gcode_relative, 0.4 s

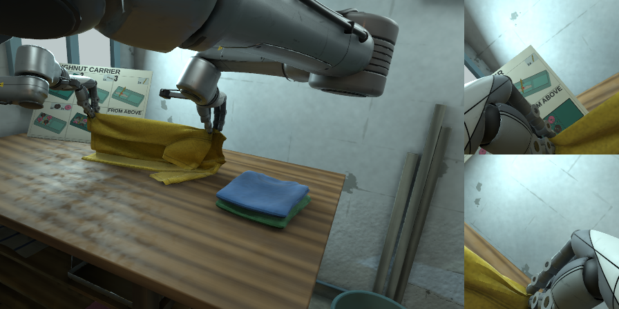R 734 -33 148, 42 9 -90, 88 19 43, 0, tips 17 41 134, 27 53 135, 5 53 136, -11 51 131. L 657 333 148, 42 9 -91, -89 -19 -42, 0, tips 17 -40 135, 25 -53 135, 7 -54 135, -11 -51 132. Camera -35 -429 344, 88 37 -30, 41 -91 8

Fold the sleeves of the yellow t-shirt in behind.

T1 G91 G1 X-27.2 Y-6.2 Z-16.9
T2 G91 G1 X-27.5 Y-5.5 Z-17.0
